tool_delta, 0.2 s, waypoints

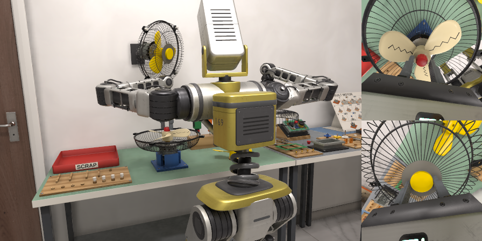R 444 170 1308, 0 100 0, -95 0 32, 54. L -74 215 1184, 0 100 0, 82 0 -58, 38. Base. Camera 407, -1 16 99, 100 4 0

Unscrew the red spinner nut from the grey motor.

R500500499500500500490 L500500506500500503500 B500500500
